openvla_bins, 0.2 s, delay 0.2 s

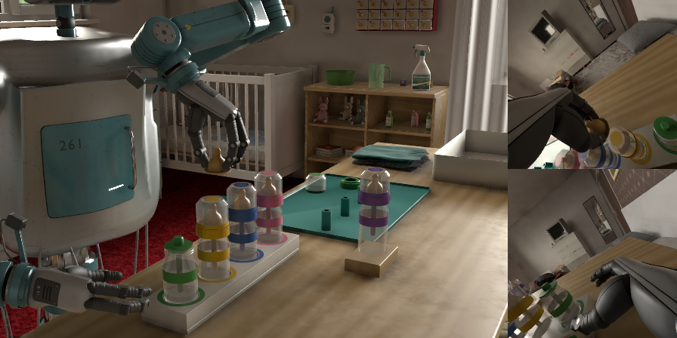R -192 178 930, 75 8 66, 63 19 -75, 73, tips 15 3 124, 21 91 126, 4 90 126. L -64 -14 1031, 1 96 26, -97 -5 25, 24, tips 14 -28 124, 21 -67 125, 4 -67 125. Base. Camera 1291, -1 -97 -25

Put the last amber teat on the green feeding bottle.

128 128 128 128 128 128 195 128 128 128 128 128 128 128 128 128 113 152 110 128 128 128 24 128 128 128 128 128 128 128 128 128 128 128 128
